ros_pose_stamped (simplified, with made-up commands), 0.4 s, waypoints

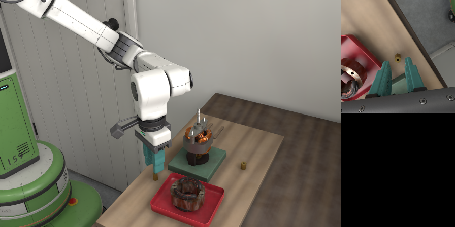R 718 88 72, 0 0 -100, -98 21 0, 28. Camera 1235 -386 677, -58 61 -54, 74 68 -3
pose: {position: {x: 0.7183, y: 0.0885, z: 0.0725}, orientation: {x: -0.628, y: 0.778, z: 0.000, w: 0.001}}
gripper: {position: 0.0276}

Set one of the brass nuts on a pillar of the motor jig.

pose: {position: {x: 0.7188, y: 0.0874, z: 0.0406}, orientation: {x: -0.627, y: 0.779, z: 0.000, w: 0.002}}
